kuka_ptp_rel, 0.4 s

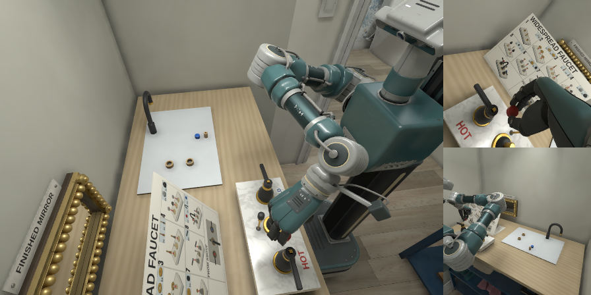R joints 112 -7 -89 98 74 -80 84, 404 266 190, 1 -1 -100, 91 42 1, 16, tips 14 30 124, 24 61 126, 6 60 125, -10 42 59, -22 40 54. Torso joints 578. Base. Camera 566 456 717, -7 -67 -74, -99 12 -2

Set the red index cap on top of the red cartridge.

PTP_REL {A1 -0.45, A2 -2.46, A3 -0.29, A4 -1.84, A5 -0.60, A6 -0.02, A7 0.64}
GRIP(1.4)
